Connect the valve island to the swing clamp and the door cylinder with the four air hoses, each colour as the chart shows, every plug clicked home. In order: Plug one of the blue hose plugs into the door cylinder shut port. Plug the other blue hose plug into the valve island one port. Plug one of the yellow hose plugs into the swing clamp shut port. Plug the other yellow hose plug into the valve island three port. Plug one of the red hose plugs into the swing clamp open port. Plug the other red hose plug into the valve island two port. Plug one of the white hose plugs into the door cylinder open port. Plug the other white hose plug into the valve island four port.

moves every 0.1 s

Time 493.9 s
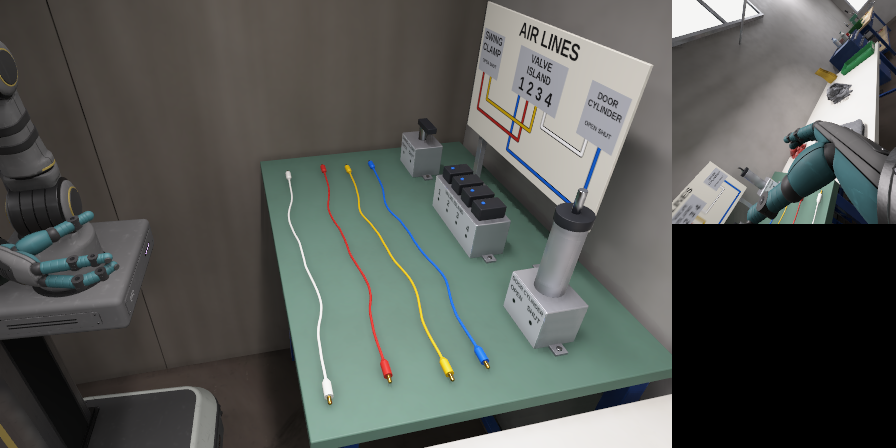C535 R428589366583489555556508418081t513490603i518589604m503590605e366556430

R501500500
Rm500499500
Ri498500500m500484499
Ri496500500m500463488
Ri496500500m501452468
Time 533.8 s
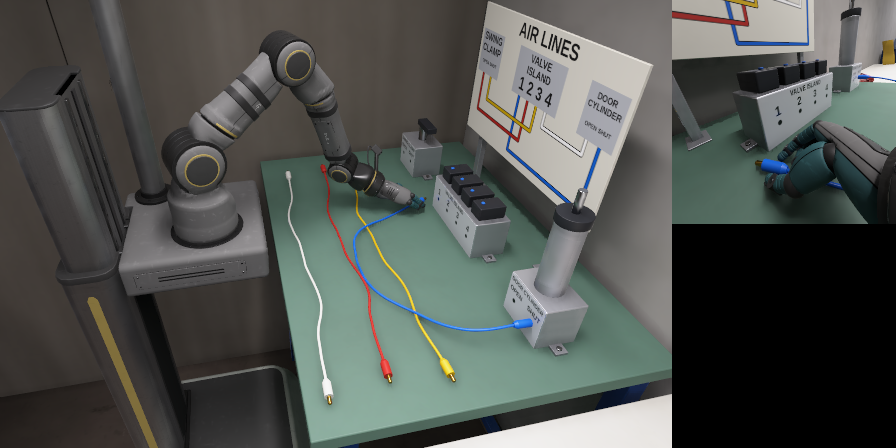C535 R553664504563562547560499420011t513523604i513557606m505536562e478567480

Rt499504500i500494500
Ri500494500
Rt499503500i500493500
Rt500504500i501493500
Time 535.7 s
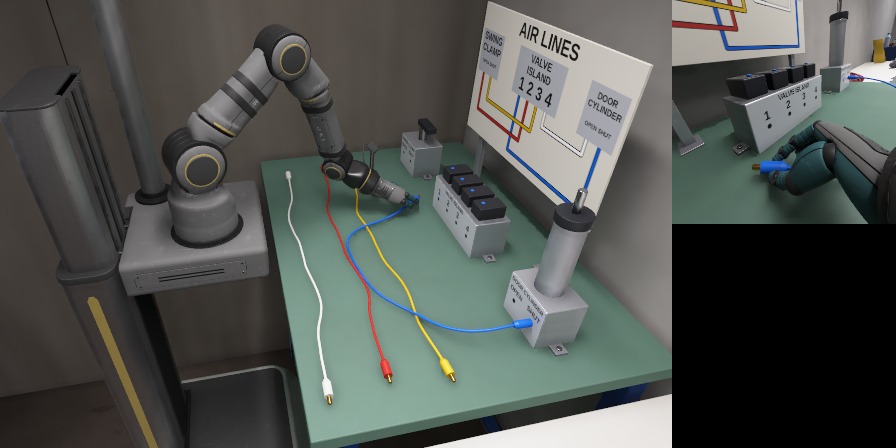C535 R549661501565562545555502417003t511527604i516549606m505537554e476564479

R489487485506518505500
R492486485506520505500t504510497
R496486485506520505500t503512496i501488495
R504489487506517505500t503514495i502486494
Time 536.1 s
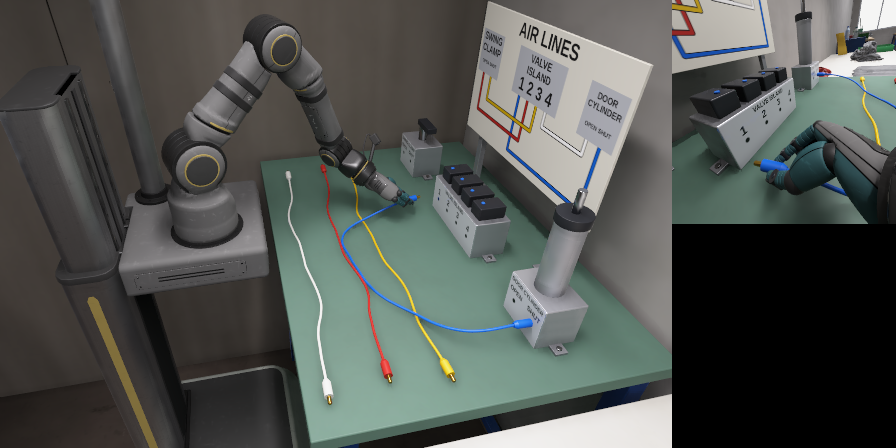C535 R546656495570563533534511407004t514527604i514549606m505538553e472559477

R512492490505514504500t502512496i502488495
R517497494503509503500t501509497i502491497
R517501498
R512502499i501491497
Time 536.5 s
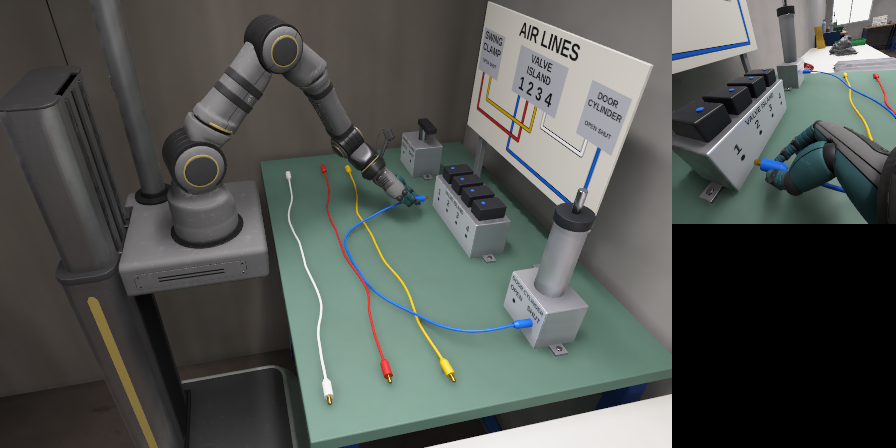C535 R551655493572564527521517404004t514526604i514549606m505538553e473560476

hold
R502500499
hold
hold
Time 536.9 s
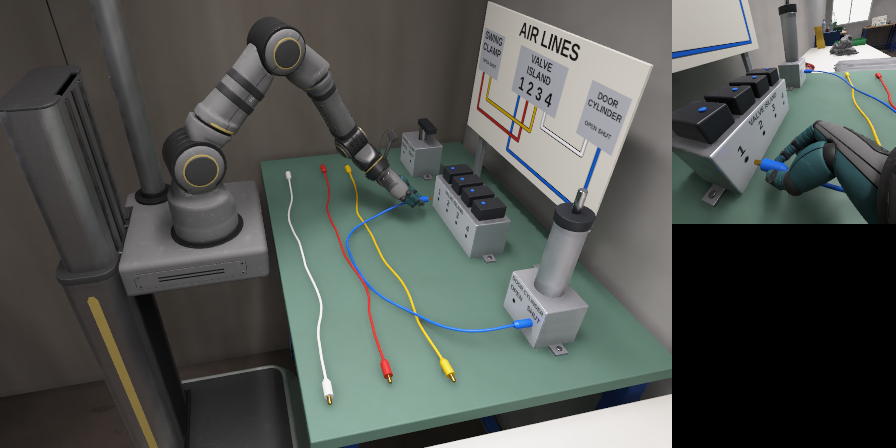C535 R552655493572564527521517404004t514526604i514549605m505538553e474561476

R503501499
R506502499
R509502500
R509501501
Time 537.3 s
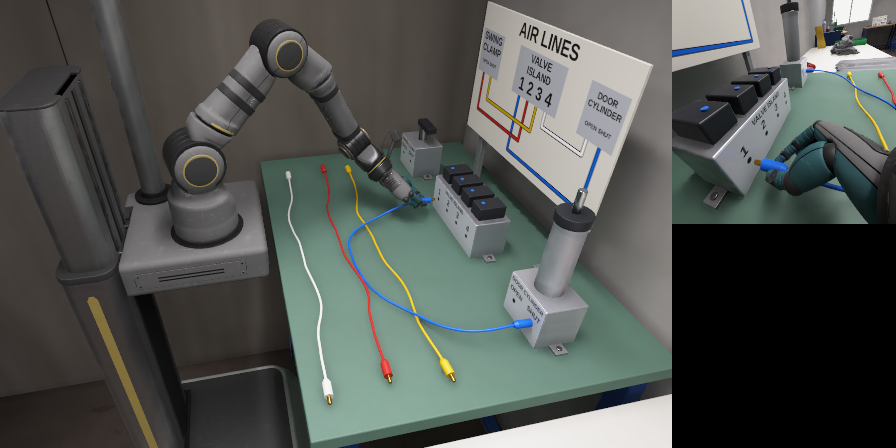C535 R554656493572564527521517404004t514526604i514549605m505538553e475561476

R508500501
R506500500
R506499501
R506499501
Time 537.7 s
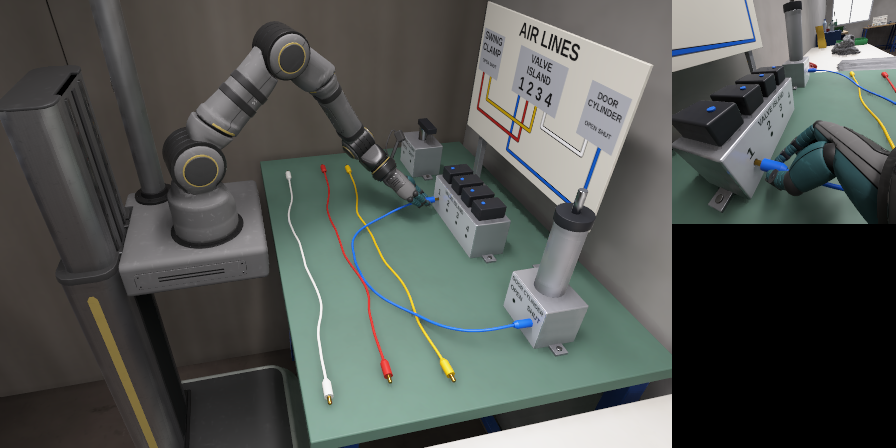C535 R556656493572564527521517404004t514526604i514549605m505538553e476563476

R506499501
R507499502
R507499502t501511497i502489497
R507499502t502513496i502487495
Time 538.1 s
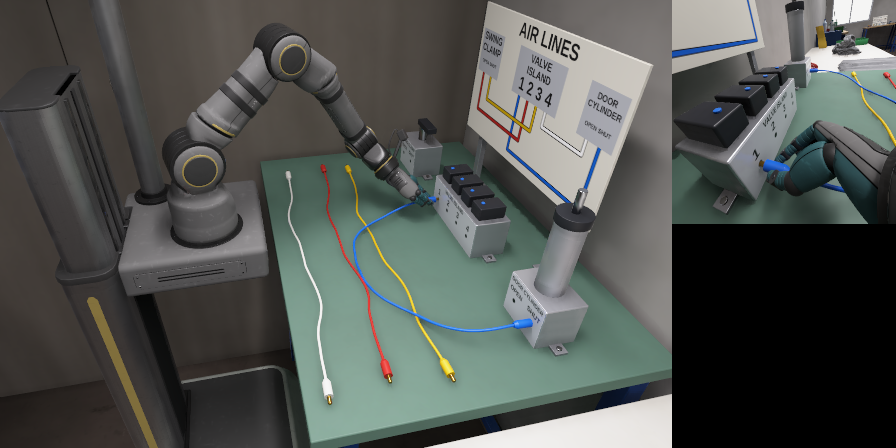C535 R558656494572564527521517404004t513527604i514549606m505538553e477563476

Rt502514495i502485494
R504499501t503516495i503483493
Rt504518494i504481492
hold
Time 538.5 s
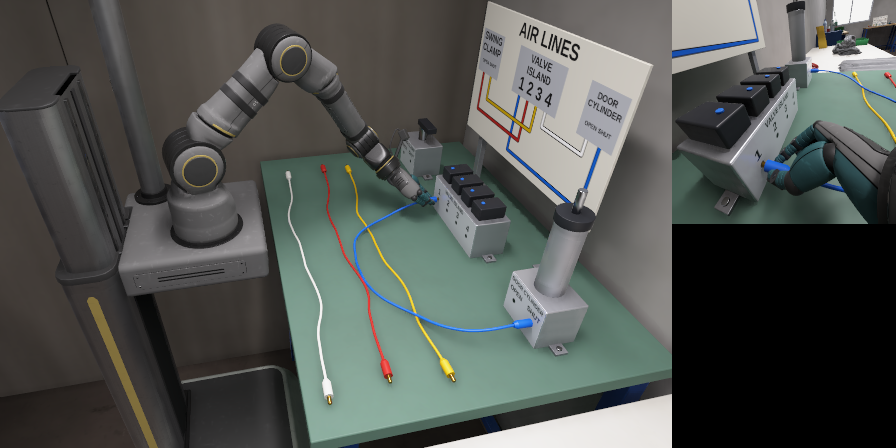C535 R559656494572564527521517404003t513528604i513549606m505538553e477564476

hold
hold
R504500501t504522491i505477489
R505499501t506534482i508466479
R506498502t507539476i510462473
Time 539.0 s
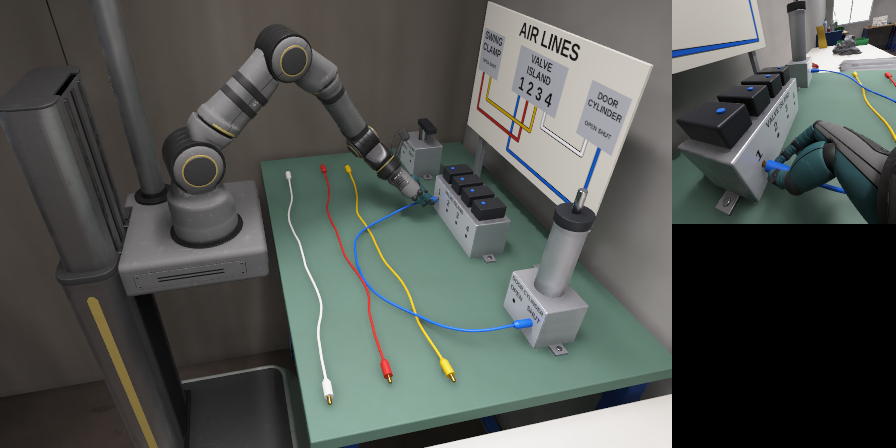C535 R559655494572564527521517404002t512529604i513549605m505538553e477564476

R507498502i510461472
R508499502
R508499503i510460471
R509499503
